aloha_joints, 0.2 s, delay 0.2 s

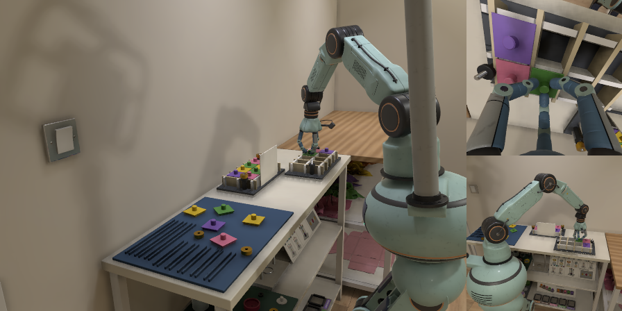R joints 47 48 80 7 45 -125, 396 -447 73, 3 -3 -100, 29 96 -2, 22, tips 0 -19 147, 17 9 146, -16 9 147. Torso joints 286. Base. Camera -110 1157 537, 47 -84 -28, -88 -48 -4
[0.821, 0.835, 1.391, 0.130, 0.792, -2.186, 0.15, 0.000, -0.019, 0.147, 0.017, 0.009, 0.146, -0.016, 0.009, 0.147, 0.286, 0.000, 0.000, 0.000]

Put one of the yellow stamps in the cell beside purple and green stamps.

[0.821, 0.831, 1.392, 0.130, 0.795, -2.186, 0.19, 0.000, -0.022, 0.147, 0.018, 0.011, 0.147, -0.018, 0.011, 0.147, 0.286, 0.000, 0.000, 0.000]
